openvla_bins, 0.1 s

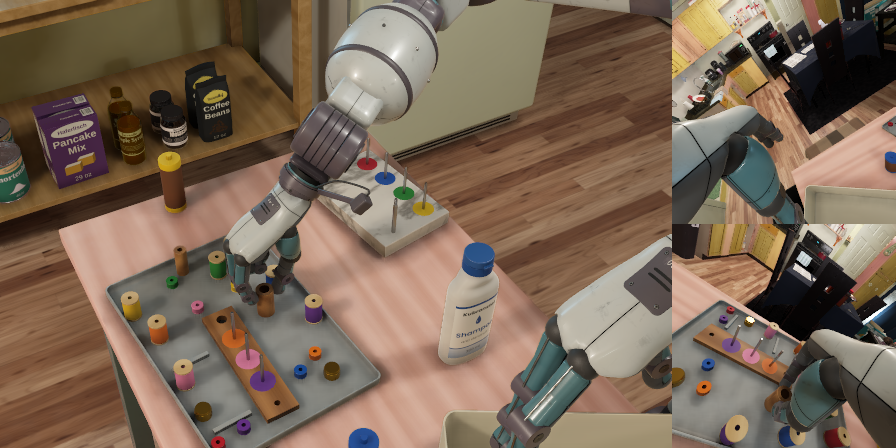R -107 96 1287, -2 73 68, -89 30 -35, 9, tips 21 37 153, 24 79 155, 9 54 88. L 194 140 670, -1 73 68, 88 -31 35, 119, tips 22 14 152, 30 -130 154, 6 -130 154. Base. Camera 1886, 2 -73 -68

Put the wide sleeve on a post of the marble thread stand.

129 118 120 128 128 128 0 128 128 128 128 128 128 128 128 126 128 128 128 128 128 128 255 128 128 128 128 128 128 128 128 128 128 128 128
